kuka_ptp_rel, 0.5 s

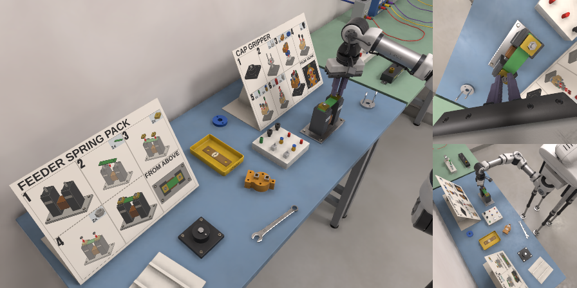R joints 82 105 -79 86 -76 102 -131, 674 -331 1018, 0 0 -100, 67 75 0, 12. Torso joints 580. Base. Camera 305 697 1736, 48 -53 -69, -74 -67 0

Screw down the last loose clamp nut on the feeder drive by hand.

PTP_REL {A1 0.39, A2 4.12, A3 -4.66, A4 -0.42, A5 4.58, A6 -3.90, A7 55.59}
GRIP(0.2)
